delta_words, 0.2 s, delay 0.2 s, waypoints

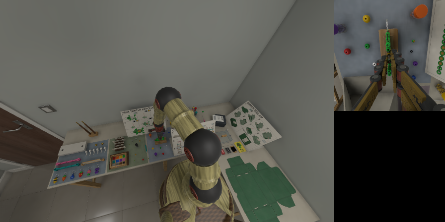R -61 1012 456, 0 100 0, -21 0 98, 7. Base. Camera 1111, 0 79 61, 100 0 0

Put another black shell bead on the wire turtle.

R down 3 tipaway 0 close 2 B500500500
